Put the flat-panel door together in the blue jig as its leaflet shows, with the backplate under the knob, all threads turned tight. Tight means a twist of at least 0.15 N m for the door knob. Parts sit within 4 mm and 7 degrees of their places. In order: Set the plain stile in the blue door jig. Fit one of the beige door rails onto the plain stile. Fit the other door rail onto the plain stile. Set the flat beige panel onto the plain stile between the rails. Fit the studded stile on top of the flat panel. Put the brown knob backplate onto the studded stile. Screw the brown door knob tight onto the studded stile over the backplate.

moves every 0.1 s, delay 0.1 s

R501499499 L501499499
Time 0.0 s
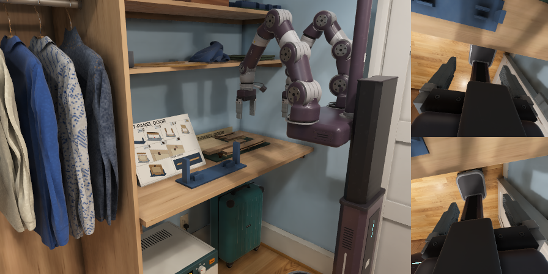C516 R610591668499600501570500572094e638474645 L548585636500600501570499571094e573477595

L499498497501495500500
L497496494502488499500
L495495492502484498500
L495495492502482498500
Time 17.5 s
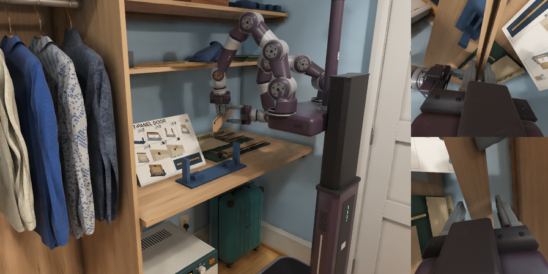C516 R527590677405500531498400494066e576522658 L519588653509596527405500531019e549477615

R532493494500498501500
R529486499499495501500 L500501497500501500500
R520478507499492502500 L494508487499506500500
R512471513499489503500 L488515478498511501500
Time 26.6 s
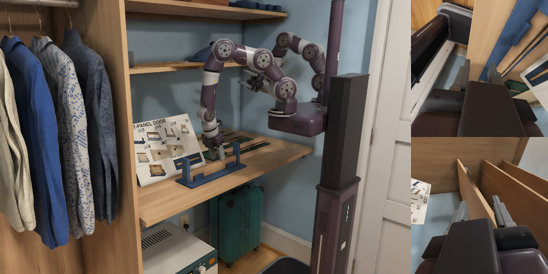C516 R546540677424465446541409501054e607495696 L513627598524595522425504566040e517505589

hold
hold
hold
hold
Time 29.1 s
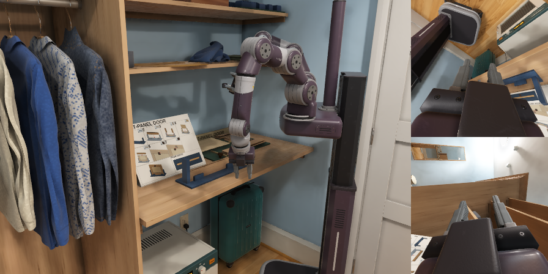C516 R527539630459465416536409521054e571495676 L536626544512594531403505523040e544505537

hold
hold
hold
hold
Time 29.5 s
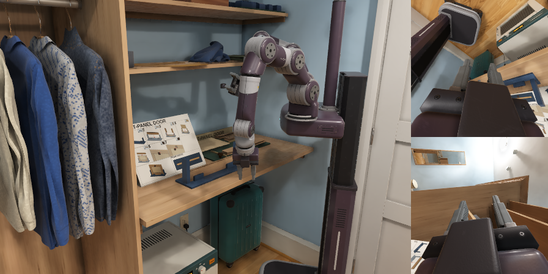C516 R527539628461465415535409522054e570495674 L538626542511595531402505520040e547505535

hold
hold
hold
hold
R502501501 L501501501
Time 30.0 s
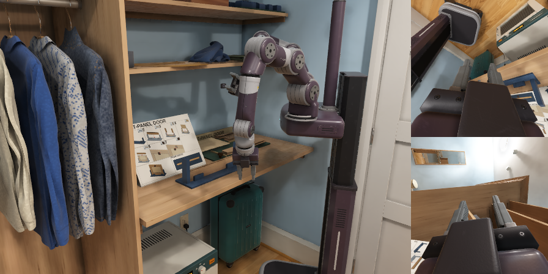C516 R527539628461465415535409522054e570495674 L538626542511595531402505520040e547505535

R502505501e500506500 L501505500e500506500
R501511501e500512500 L501511500e500512500
R501516501e501517500 L501516501e500517500
R501520501e499521500 L501520501e499521500
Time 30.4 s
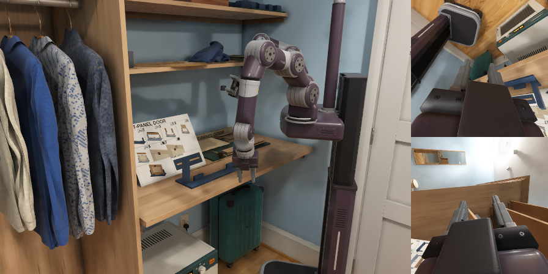C516 R527543628461465415535409522054e570497674 L538630542511594531402505520040e546508535

R502525501e497525500 L502525501e499525499
R502526501e497526500 L502526501e499526499
R502523501e500524500 L502523501e500523500
R502521501e500522500 L501521501e500522500
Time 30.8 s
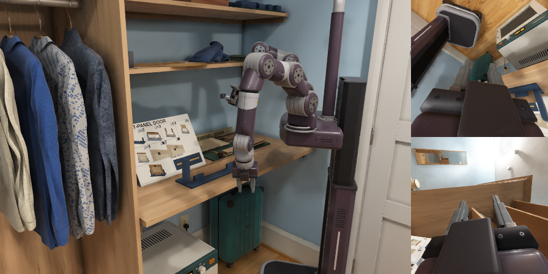C516 R526554628461465415535409522054e569508675 L538641542511595531402505520040e546518535

R502521501e499522500 L501521500e500522500
R502522501e499523500 L501521501e500523500
R501522500e500523500 L501521501e500522500
R501522500e500523500 L501521501e500522500
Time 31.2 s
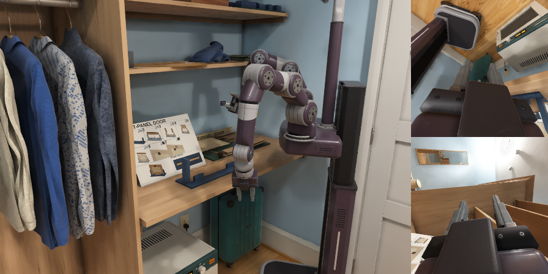C516 R527563628461465415535409522054e569517675 L538650542511595531402505520040e546527535

R502521501e501522500 L502521500e500522500
R502521501e501522500 L502521500e500522500
R502520501e501521500 L501520501e500522500
R502520501e500521500 L501520501e500521501
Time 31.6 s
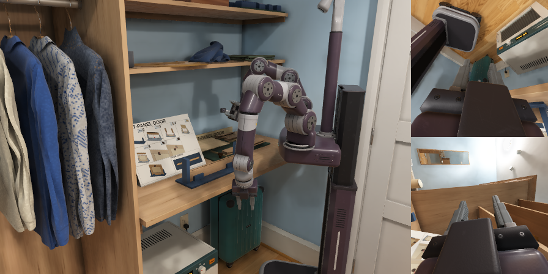C516 R527573628461465415535409522054e569527675 L539660542511595531402505520040e546537535

R501520501e500521500 L501520501e500521500
R501521501e500522500 L501521501e500522500
R501521501e500522500 L501521500e500522500
R502521501e500522500 L501521500e500522500
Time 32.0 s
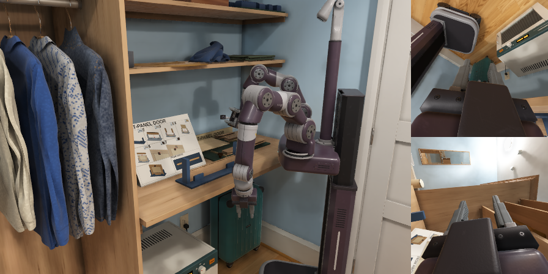C516 R527582628461465415535409522054e569536675 L538669542511595531402505520040e546546535

R502519501e501520500 L501519501e500520500
R502515500e503517499 L501515501e501517502
R501510500e503512499 L501510500e502512502
R501505501e502506500
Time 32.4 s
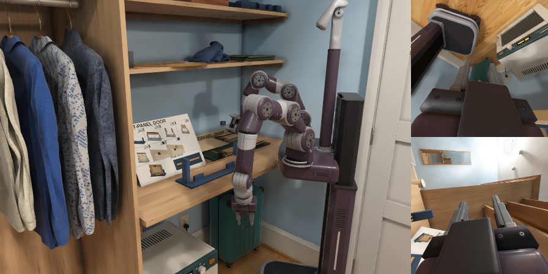C516 R527590627461465415535409522054e569544674 L538677542511595531402505520040e546554535

hold
hold
hold
hold
R484487513493503497500
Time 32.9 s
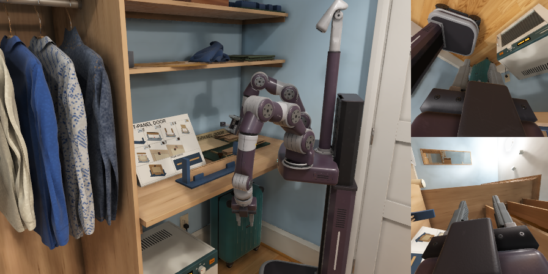C516 R527590628461465415535409522054e570546674 L538677542511594531402505520040e547556535

R467475526487506495500
R461470534483507494500
R464468537482507495500
R467467539481507496500 L501499501
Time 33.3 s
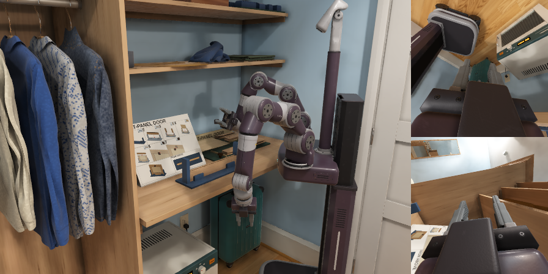C516 R513580638453453425531412536054e569546676 L538677542511594531402505520040e547556535

R471467541480506497500
R475468542479504498500
R478469544479503500500
R483470545479503501500
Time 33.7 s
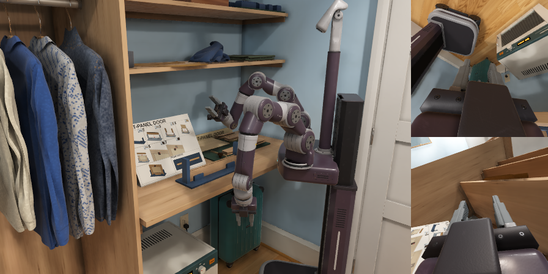C516 R501567655447436444531424557054e568546679 L538677542511595531402505520040e547556535

R487471546479502502500
R490473546479501503500
R491476547479500502500
R491480547479499501500
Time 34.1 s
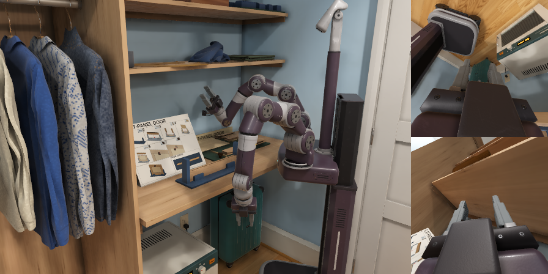C516 R496556673450421465534444576054e568550681 L538677542511595531402505520040e547556535

R491482548479499502500
R493484549479499502500
R495485550479499503500
R498487549480499504500
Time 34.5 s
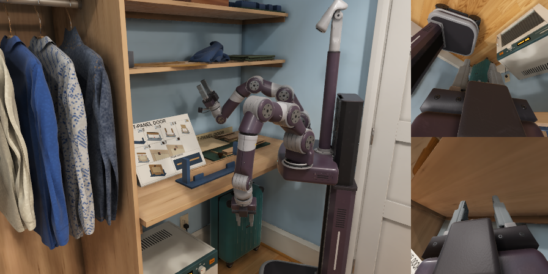C516 R492548693453413487532470590054e567552684 L538677542511595531402505520040e547556535

R501489549480498505500
R504490548480498507500
R505491548481498508500
R508493548482498509500
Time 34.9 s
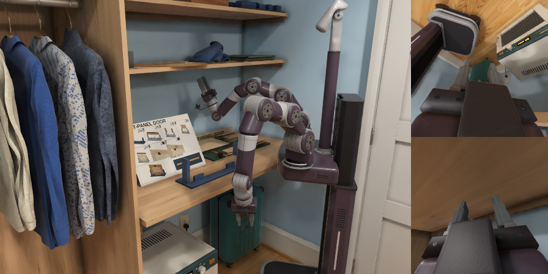C516 R492544713461409510530498595054e565554688 L538677542511595531402505520040e547556535

R511495547482498510500
R514497545482498512500
R516497543483498513500
R518500542484498513500
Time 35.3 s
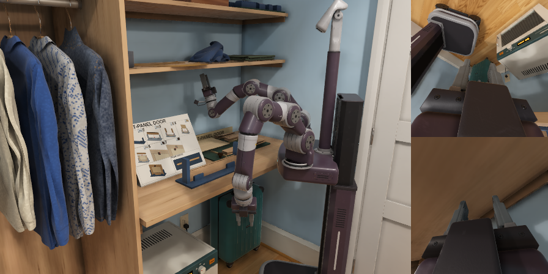C516 R496542732475408531525525594054e564557691 L538677542511595531402505520040e547556535

R520501541485498514500
R521503540486499515500
R522505538487499516500
R523508535487499516500
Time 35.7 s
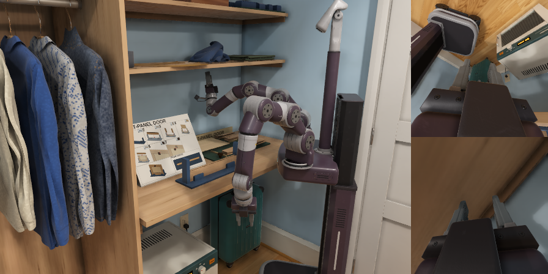C516 R504542749492413548514547587054e563559694 L538677542511595531402505520040e547556535

R524509533488499516500
R525510532489499517500
R525510530490499517500
R516507519493500511500
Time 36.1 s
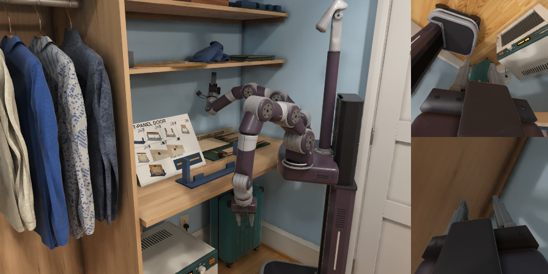C516 R514546762511422561499562579054e562562697 L538677542511595531402505520040e547556535

R507503507
hold
hold
hold
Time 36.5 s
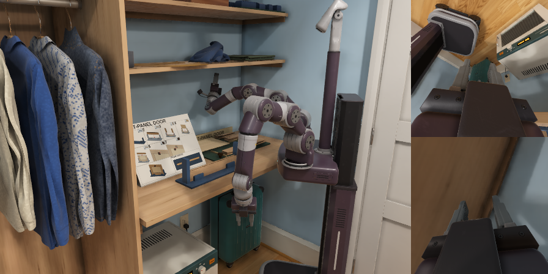C516 R516548765516425564495565576054e562563698 L538677542511595531402505520040e547556535

hold
hold
R501499501
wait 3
R512506510496500508500
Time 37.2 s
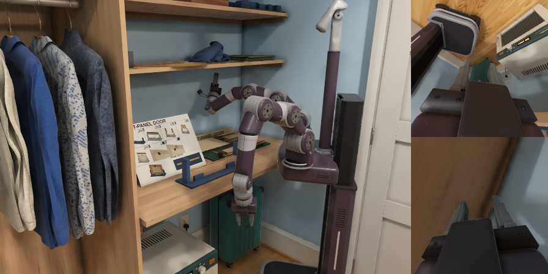C516 R516548765516425564495565576054e562563698 L538677542511595531402505520040e547556535

R522513520493500515500
R526517524492500518500
R527518523492501519500
R527519521492501519500
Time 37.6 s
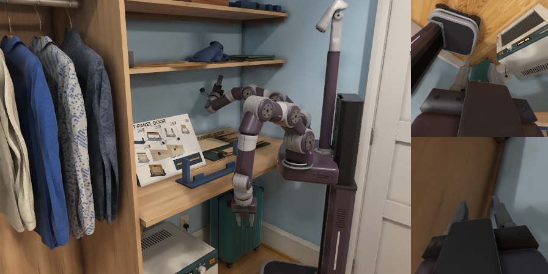C516 R524553773530436571482569570054e562565700 L538677542511595531402505520040e547556535

R526521520492502519500
R526523519492502519500
R525525517492503519500
R524527515492503519500
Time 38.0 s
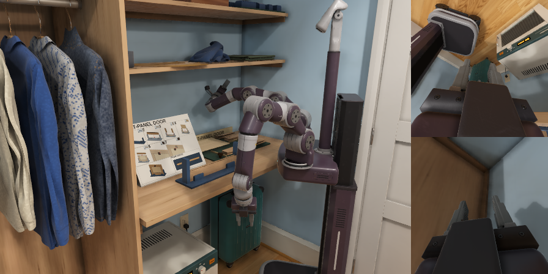C516 R535563781547454576464569563054e563567703 L538677542511595531402505520040e547556535

R524527515493503519500
R523528513493503519500
R522529511492504518500
R521530509492504518500
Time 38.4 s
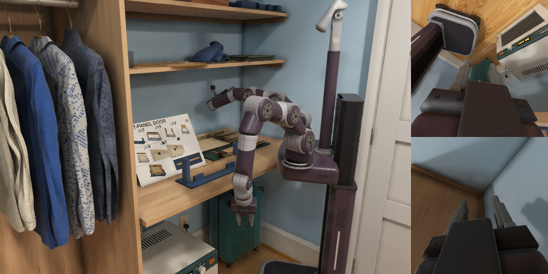C516 R544575787559477577449563559054e564569705 L538677542511595531402505520040e547556535

R520531508492505518500
R518531506492505518500
R517532505492505518500
R516532503492506518500
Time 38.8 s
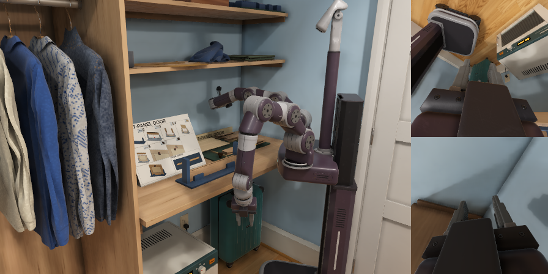C516 R551589790567502574437554556054e565569708 L538677542511595531402505520040e547556535

R515532502491506518500
R514532501491506518500
R512531499492506517500
R510531497492506517500
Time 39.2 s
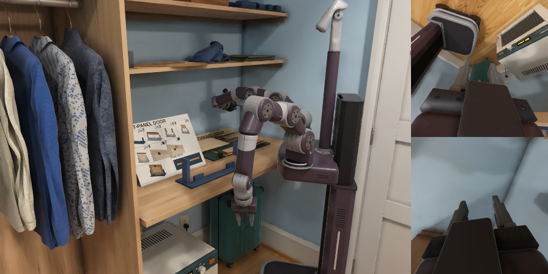C516 R557603791570528566430544556054e568569710 L538677542511595531402505520040e547556535

R508530497492507518500
R506528496492507518500
R505528496492507518500
R503526496493507517500
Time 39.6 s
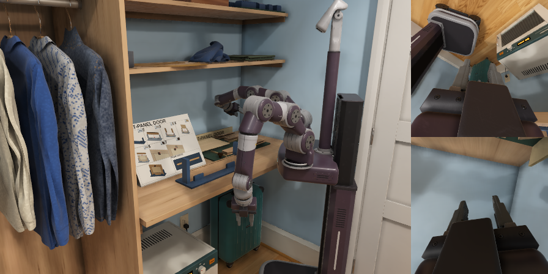C516 R560615790565551555426531559054e570568713 L538677542511595531402505520040e547556535

R501525496493507517500
R499523496494507518500
R497522496494507519500
R496520497494507518500
